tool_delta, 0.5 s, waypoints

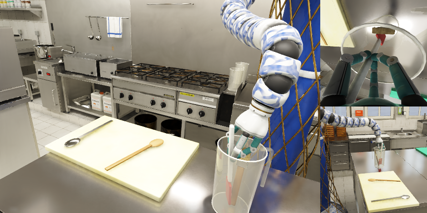R 236 377 543, -28 96 2, 42 14 -90, 8, tips 0 -16 146, 1 1 144, -15 10 147. Camera 585, 1 38 92, 100 -3 0

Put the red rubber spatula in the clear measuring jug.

R501499503500500500492t500503498i500500500m505495497
